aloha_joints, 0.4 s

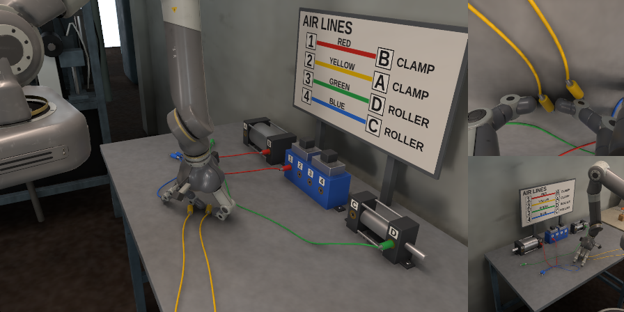R joints -15 55 -15 133 -35 -32 -50, 454 30 6, 22 14 -96, -32 95 6, 27, tips 0 -26 158, 30 125 157, 0 24 160, -30 125 157. Torso joints 930. Base. Camera 0 -684 560, 54 72 -43, 80 -60 0
[-0.261, 0.952, -0.267, 2.321, -0.611, -0.564, -0.878, 0.18, 0.000, -0.026, 0.158, 0.030, 0.125, 0.157, 0.000, 0.024, 0.160, -0.030, 0.125, 0.157, 0.930, 0.000, 0.000, 0.000]

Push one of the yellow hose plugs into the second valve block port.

[-0.259, 0.952, -0.266, 2.320, -0.614, -0.563, -0.877, 0.09, 0.000, -0.021, 0.158, 0.030, 0.125, 0.158, 0.000, 0.016, 0.160, -0.030, 0.125, 0.156, 0.930, 0.000, 0.000, 0.000]
